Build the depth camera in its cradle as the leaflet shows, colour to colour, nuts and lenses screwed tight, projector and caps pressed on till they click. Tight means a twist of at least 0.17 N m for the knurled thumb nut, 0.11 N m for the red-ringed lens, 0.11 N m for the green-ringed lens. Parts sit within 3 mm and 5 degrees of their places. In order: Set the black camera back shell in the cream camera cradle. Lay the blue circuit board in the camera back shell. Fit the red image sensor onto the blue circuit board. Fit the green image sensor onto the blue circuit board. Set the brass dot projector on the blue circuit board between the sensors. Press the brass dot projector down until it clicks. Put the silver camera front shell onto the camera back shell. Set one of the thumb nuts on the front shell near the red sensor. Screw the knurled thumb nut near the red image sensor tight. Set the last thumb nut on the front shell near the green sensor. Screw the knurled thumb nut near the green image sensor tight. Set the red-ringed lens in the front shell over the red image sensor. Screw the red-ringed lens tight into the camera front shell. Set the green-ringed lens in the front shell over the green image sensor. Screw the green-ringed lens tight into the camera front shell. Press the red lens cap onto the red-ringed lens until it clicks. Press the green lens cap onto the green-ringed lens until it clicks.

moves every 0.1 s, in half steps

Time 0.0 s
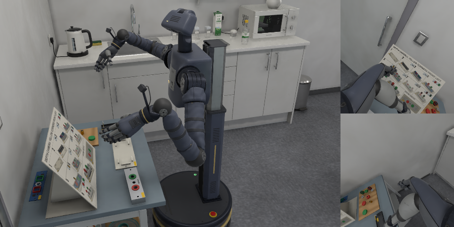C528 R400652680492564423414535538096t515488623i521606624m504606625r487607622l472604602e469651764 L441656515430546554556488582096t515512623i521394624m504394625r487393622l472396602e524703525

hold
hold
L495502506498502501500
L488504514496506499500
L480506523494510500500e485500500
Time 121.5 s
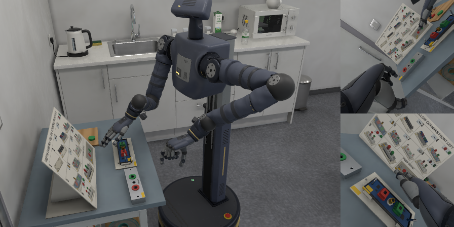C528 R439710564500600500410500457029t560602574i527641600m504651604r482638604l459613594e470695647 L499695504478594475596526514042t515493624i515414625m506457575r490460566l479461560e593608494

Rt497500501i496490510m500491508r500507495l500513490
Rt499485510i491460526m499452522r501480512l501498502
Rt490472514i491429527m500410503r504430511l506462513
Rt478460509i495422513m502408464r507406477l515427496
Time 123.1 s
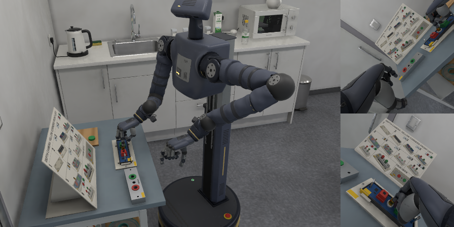C528 R440712565475594478414468461000t521544581i517547624m506543574r490540566l478538560e475699662 L499695504478594475596526514042t515493624i515414625m506457575r490460566l479461560e593608494

R500514500
R500510500
hold
hold
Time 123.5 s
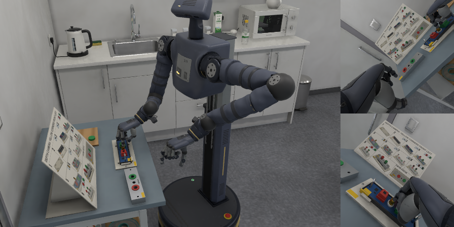C528 R440712565473593477414466461000t521544581i517547624m506543574r490540566l478538560e474698664 L499694504478594475596526514042t515493624i515414625m506457575r490460566l479461560e593608494

hold
R500514500
R500520500
R500522500i500501500
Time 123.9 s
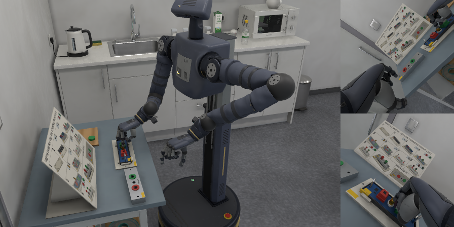C528 R439712565473593476415465461000t521544581i517548625m506543574r490540566l478538560e474698664 L499694504478594475596526514042t515493624i515414625m506457575r490460566l479461560e593608494

R500524500
Ri500502501
hold
R499516498
R499510498
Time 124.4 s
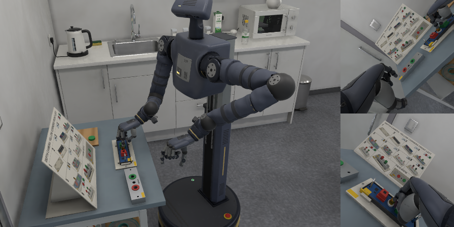C528 R440712565473593476415465461000t521544581i517548625m506543574r490540566l478538560e475699664 L499694504478594475596526514042t515493624i515414625m506457575r490460566l479461560e593608494

R498510499i500501500
hold
hold
Ri499503501
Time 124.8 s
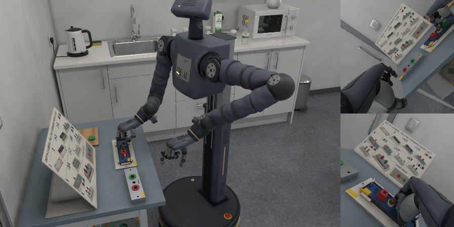C528 R439712565473593477414466461000t521544581i518547624m506543574r490540566l478538560e475699664 L499695504478594475596526514042t515493624i515414625m506457575r490460566l479461560e593608494

R499506498
R499490498
R499472498
R498460499i500501500
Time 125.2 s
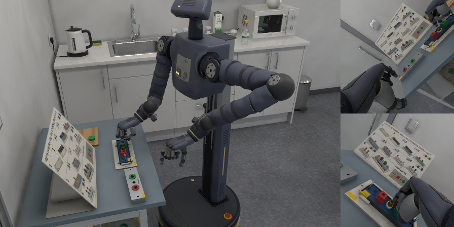C528 R439709564474594477414467461000t521544581i517549625m506543574r490540566l478538560e474699662 L499695504478594476596526514042t515493624i515414625m506457575r490460566l479461560e593608494

R500462500i500499500
R501476502
hold
hold
hold
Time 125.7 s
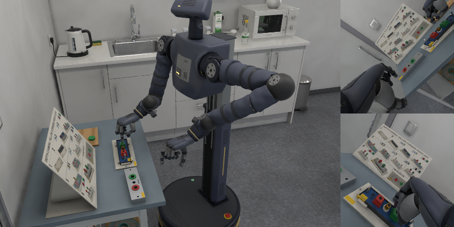C528 R439704564474594478414467461000t521544581i517548624m506543574r490540566l478538560e474698660 L499695504478594475596526514042t515493624i515414625m506457575r490460566l479461560e593608494

Lt500501500i500499500
Lt500505500i502494500m500499511
Lt500512500i505489500m499490531
Lt500516499i506484499m499462546
Lt500514498i506489499m501441537
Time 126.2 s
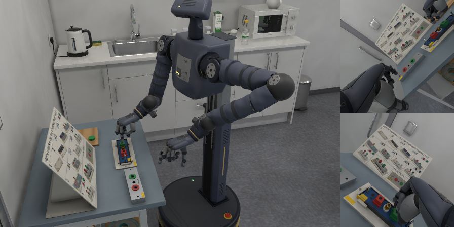C528 R439704564474594478414467461000t521544581i517548624m506543574r490540566l478538560e474698660 L499695504478594475596526514065t515504624i520402626m505446607r490460566l479461560e593608494

Lm501456519
Li502496499m501474502
Lm500489500
hold
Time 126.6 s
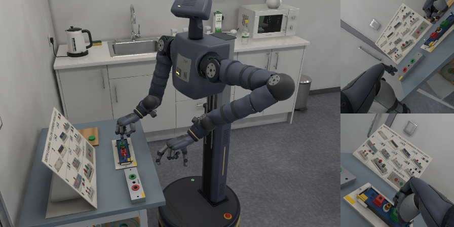C528 R439704565474594478414467461000t521544581i517548624m506543574r490540566l478538560e474698660 L499695504478594475596526514096t515512623i523394624m506398625r490460566l479461560e593608494

R495498510500498500500 L487500500t500489501i500512501m500510500
R485494532498494499500e481494541 L466500498498496499500t500489502i500516502m500512500
R474492558498490499500e470488574 L439504498496494495500t500490502i500514501m500511500
R462490582498488501500e466478602 L414508499498492492500t500493501i500505500m500505500
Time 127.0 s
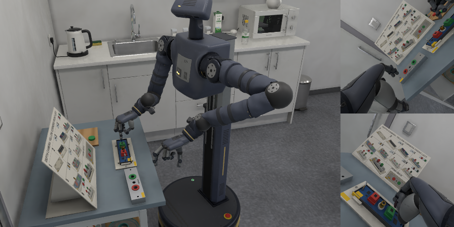C528 R437703571475594476416467458000t521544581i517548624m506543574r490540566l478538560e470697669 L492695503480594474596525516079t515501624i523409626m506407625r490460566l479461560e591618492

R454486595501486504500e464464617 L399518499497490490500i500502500m500504500e436660490
R453484600506486507500e462450622 L396530500496490487500
R453484600509486508500e463438620 L394538501492490480500t500501500i500499500m501500500
R453484600511486507500e465424619 L398542500489488470500t500496500i500503500m500503500l500500499
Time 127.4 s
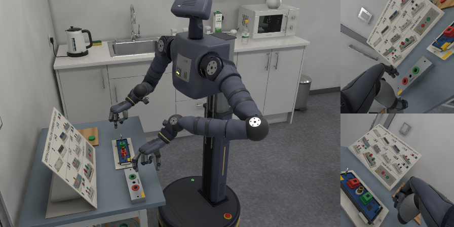C528 R427700592473593476422465448000t521544581i517548624m506543574r490540566l478538560e462687694 L470701503492595470596515522072t515497625i523410626m506410625r490460566l479461560e572651491

R453484600512486507500e471412617 L413540503486490469500t500500499i501500500m500501500l501500500
R451484602513486509500e475394612 L445536504489494478500t500495500i500502500m500503500
R453486602513486509500e480378606 L477530501495496489500t500501500i500499500m500499500
R457484601515488508500e483362595 L496516499
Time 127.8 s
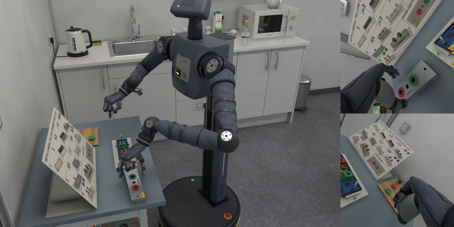C528 R416697614470594482430466437000t521544581i517548624m506543574r490540566l478538560e457665719 L458709503511593465596499527067t515494625i523412626m506412625r490460566l479461559e552664496

R456484597517488507500
R454490595515488508500
R457496586512488507500
R470498566512490505500
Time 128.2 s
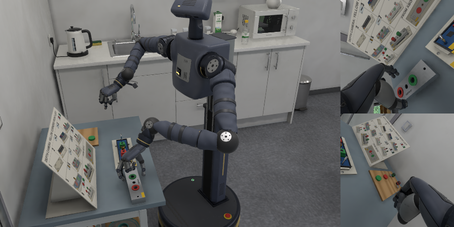C528 R406695634466593489438469428000t521544581i517548624m506543574r490540566l478538560e454631732 L458709503510593464596500527070t515496625i523411626m506411625r490460566l479461559e551664496

R481498541
R493498519502498501500
hold
hold
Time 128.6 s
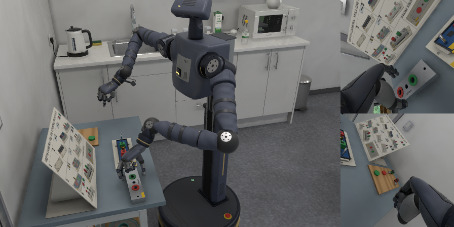C528 R404694640465593491441471425000t521544581i517548624m506543574r490540566l478538560e452619732 L458709503510593464596500527070t515496625i523411626m506411625r490460566l479461559e551664496

L502522499
L501544498498500501500
L502552499
L500542500
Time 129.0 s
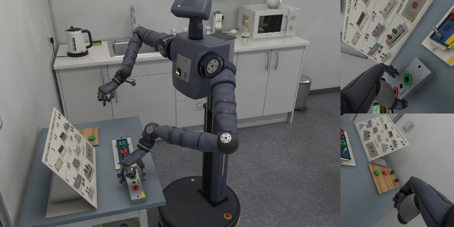C528 R404695640465593491441471425000t521544581i517548624m506543574r490540566l478538560e452619732 L458717503510593464596500527070t515496625i523411626m506411625r490460566l479461559e552667498

L500524500
hold
hold
R500500500 Lt500498500i500503500m500504500
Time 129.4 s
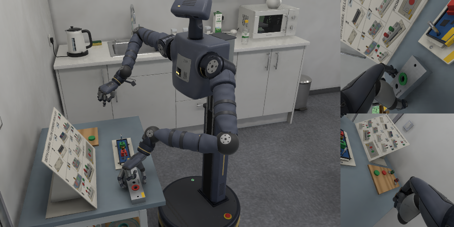C528 R404695640465593491441471425000t521544581i517548624m506543574r490540566l478538560e452620732 L458720503510593464596500527070t515496625i523411626m506411625r490460566l479461559e552668498

L500500500t500497500i500504500m500505500
Lm500505500
Lt500497500i500504500m500505500
Lt500497500i500504500m500505500
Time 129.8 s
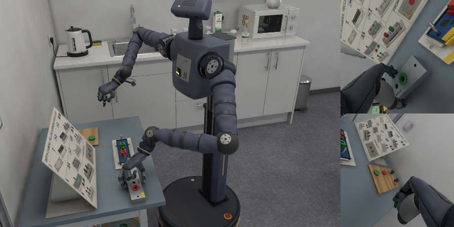C528 R404695640465593491441471425000t521544581i517548624m506543574r490540566l478538560e452620732 L458720503510593464596500527061t515493625i523416626m506417625r490460566l479461559e552668498

R500500500 Li500504500m500505500
Lt500497500i500504500m500505500
Lt500497500i500504500m500500499
R500500500 Lt500497500i500505500m500499500
Lt500501500i500505500
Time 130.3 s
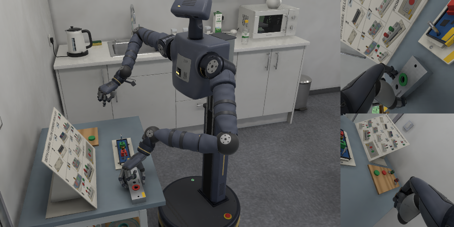C528 R404695640465593491441471425000t521544581i517548624m506543574r490540566l478538560e452620732 L458720503510593464596500527054t515490625i523421626m506419625r490460566l479461559e552668498

Lt500495500i500503500m500504500
Lt501482498i499508499m500510498r500500498l500500498
Lt502469494i499513497m500515496r500500497
Lt503468493i499515497m500514496l500500497
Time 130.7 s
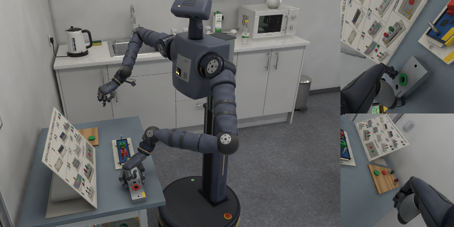C528 R404695640465593491441471425000t521544581i517548624m506543574r490540566l478538560e452620732 L458720503510593464596500527050t515487625i524422625m507422625r491460563l479461557e552668498

Lt503467492i499518496m499517495r500500497
Lr500500497l501500498
Ll501500498
Lr499500497l500500498
hold
L500496500r500499497l500500498
L501476502
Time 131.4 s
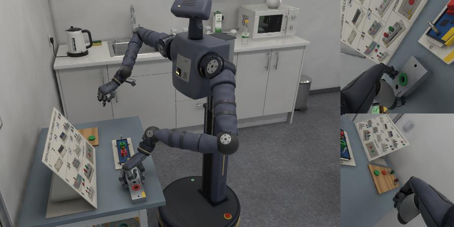C528 R404695640465593491441471425000t521544581i517548624m506543574r490540566l478538560e452620732 L458720503510593464596500527050t515488624i524423625m506423625r490460559l479461554e552668498

L498452507
L491432526t502467493r499499499l500499499
L485422546e461492497
L479424563500502500500e447498504
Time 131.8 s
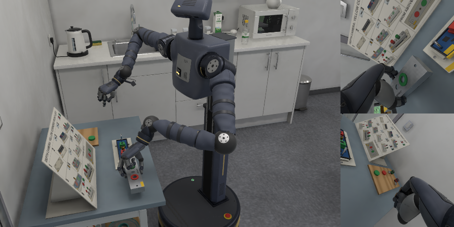C528 R404695640465593491441471425000t521544581i517548624m506543574r490540566l478538560e452620732 L457707508510593464596501527050t515488624i524423625m506423625r490459557l479460552e548666497

L476434574m500516496r500499499l500499499e435506513
L473454585
L469472593500502500500
L469490597
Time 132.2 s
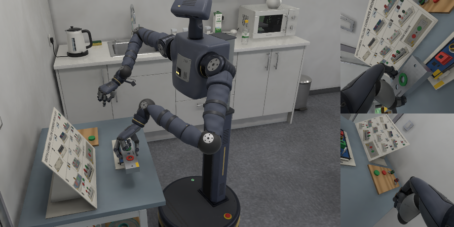C528 R404695640465593491441471425000t521544581i517548624m506543574r490540566l478538560e452620732 L452697523509593464596501526050t515488624i524423625m507423625r490458556l478459551e534669502

L469496597499502498500
L469500599501502498500e425520556
L469502599e429514557
L469510597500502500500
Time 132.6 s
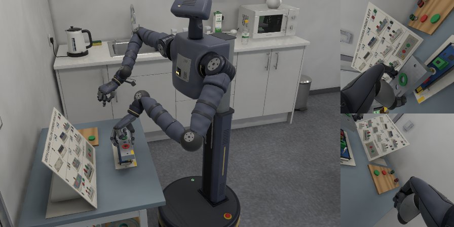C528 R404695640465593491441471425000t521544581i517548624m506543574r490540566l478538560e452620732 L444697546510593464597500525050t515488624i524423625m507423625r490458556l478459551e517674515

L469520593500504500500
L477532576
L485544553
L494548527
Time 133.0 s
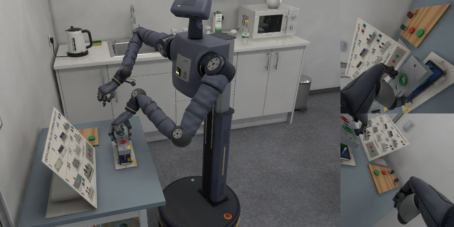C528 R404695640465593491441471425000t521544581i517548624m506543574r490540566l478538560e452620732 L439703563509593463597499523050t515488624i524423625m507423625r490458556l478459551e509678527

L498542509
L500524500
hold
hold
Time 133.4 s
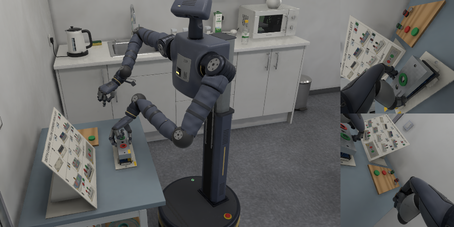C528 R404695640465593491441471425000t521544581i517548624m506543574r490540566l478538560e452620732 L438709564509593464597500523050t515488624i524423625m507423625r490458556l478459551e511680528

hold
L500500500496500501500
L500502500494500500500
hold
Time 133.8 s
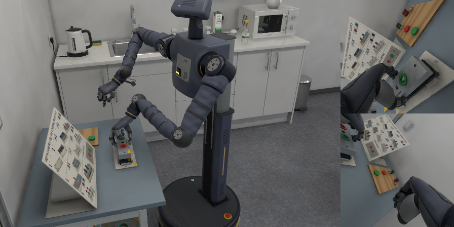C528 R404695640465593491441471425000t521544581i517548624m506543574r490540566l478538560e452620732 L438710564509592461597500523050t515488624i524423625m507423625r490458556l478459551e510680528

hold
L500500500
L500502500
hold
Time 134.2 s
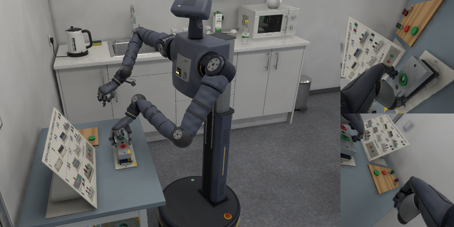C528 R404695640465593491441471425000t521544581i517548624m506543574r490540566l478538560e452620732 L438710564509592461597500523050t515488624i524423625m507423625r490458556l478459551e510680529

L499502498
L502500499
hold
L502500501
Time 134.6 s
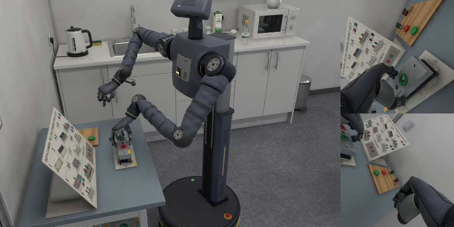C528 R404695640465593491441471425000t521544581i517548624m506543574r490540566l478538560e452620732 L438710564509592461597500523050t515488624i524423625m507423625r490458556l478459551e511680528

hold
L498500501
hold
hold
L502500499
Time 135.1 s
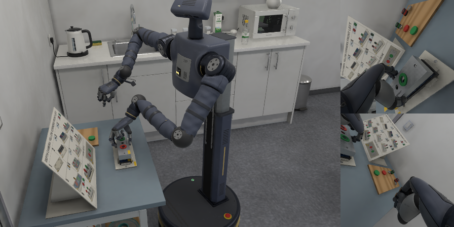C528 R404695640465593491441471425000t521544581i517548624m506543574r490540566l478538560e452620732 L438711564509592461597500523050t515488624i524423625m507423625r490458556l478459551e511680529

hold
hold
hold
L500508500
L500518500
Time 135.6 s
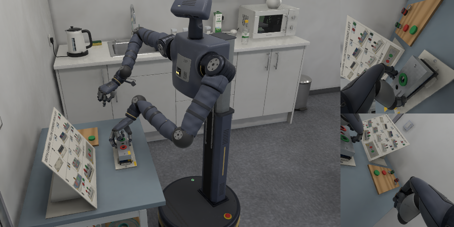C528 R404695640465593491441471425000t521544581i517548624m506543574r490540566l478538560e452620732 L438712564509592461597500523050t515488624i524423625m507423625r490458556l478459551e511680529

L500518500e503502497
L500512500e501498496
hold
hold
hold
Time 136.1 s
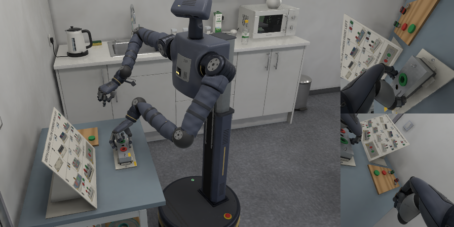C528 R404695640465593491441471425000t521544581i517548624m506543574r490540566l478538560e452620732 L438714564509592461597500523050t515488624i524423625m507423625r490458556l478459551e511680528

Lt501483498i499509499m500508498
Lt501500500i500501500m500501500
Lt500501500i500498500m500499500
Lt500502500i500497500m500497500
Lt500503500i500496500m500496500
Lt500506500i500493500m500492500r500501502l500501502
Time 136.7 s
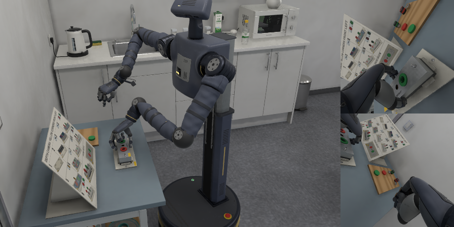C528 R404695640465593491441471425000t521544581i517548624m506543574r490540566l478538560e452620732 L438714564509592461597500523057t515491625i524420625m507420625r490458556l478459551e511680528

Lt500504500l500501504
Lt500501500r500501506l500501503
Li500498500r500501504l501501505
Ll501501504
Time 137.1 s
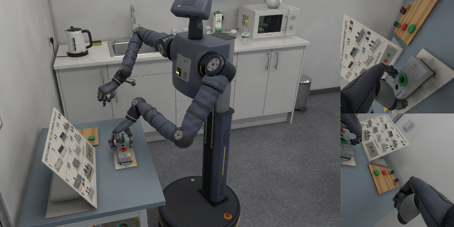C528 R404695640465593491441471425000t521544581i517548624m506543574r490540566l478538560e452620732 L438714564509592461597500523066t515495625i524414625m507413625r490460561l478460555e511680528

Lt500499500r500500502l501501504
Lr500500502
Lr500500502
Lr500500502
L500490500r500500502
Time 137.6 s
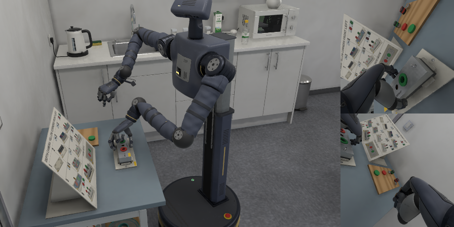C528 R404695640465593491441471425000t521544581i517548624m506543574r490540566l478538560e452620732 L438714564509592461597500523066t515494625i524413625m507413625r490460564l479461559e511680528

L502474499
L500464500
L500464500
L500474500
